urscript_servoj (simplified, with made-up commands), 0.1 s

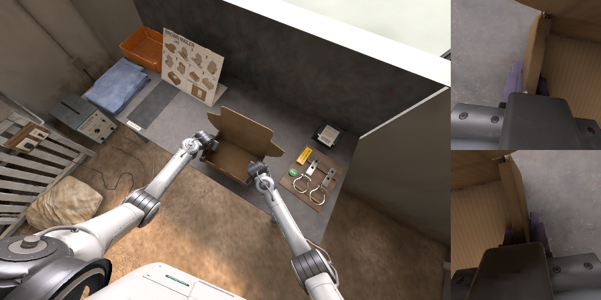R joints 17 7 -47 68 -1 -64 59, 495 -60 834, 34 -6 -94, -19 -98 0, 13. L joints 13 8 -12 65 -17 -55 17, 549 205 833, 33 -7 -94, -19 -98 0, 13. Torso joints 623. Base. Camera 213 19 1730, 34 12 -93, 34 -94 0
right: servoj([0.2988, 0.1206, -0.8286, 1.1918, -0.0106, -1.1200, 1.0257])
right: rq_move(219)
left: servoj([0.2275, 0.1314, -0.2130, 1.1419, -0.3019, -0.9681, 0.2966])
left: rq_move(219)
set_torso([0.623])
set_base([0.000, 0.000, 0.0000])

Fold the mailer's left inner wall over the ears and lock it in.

right: servoj([0.3242, 0.1100, -0.7843, 1.1210, -0.0331, -1.0801, 1.0142])
right: rq_move(244)
left: servoj([0.2993, 0.1029, -0.2527, 1.0306, -0.2631, -0.9312, 0.2821])
left: rq_move(243)
set_base([0.000, 0.000, 0.0001])
